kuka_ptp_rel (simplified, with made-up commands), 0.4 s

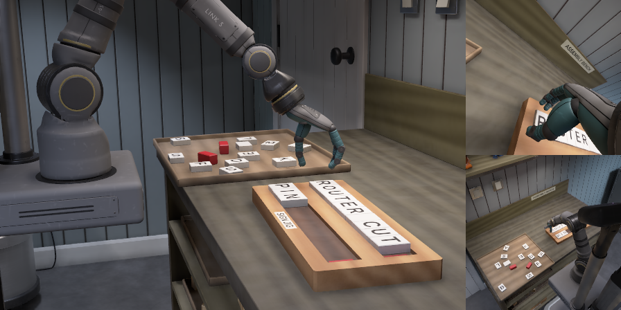R joints -15 19 -29 118 4 9 12, 506 -95 72, 0 1 -100, 91 -40 -1, 43, tips 13 11 105, 17 68 106, 3 67 106. Torso joints 518. Base. Camera 99 -1239 369, 20 95 -23, 98 -21 -3

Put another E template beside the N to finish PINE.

PTP_REL {A1 -26.17, A2 15.90, A3 -16.53, A4 -12.29, A5 -3.27, A6 16.23, A7 36.12}
GRIP(42.0)
SET_thumb({thumb_x 0.0, thumb_y -2.5, thumb_z 0.5})
SET_index({index_x 0.0, index_y 1.1, index_z 0.5})
SET_middle({middle_x 0.0, middle_y 1.0, middle_z 0.2})
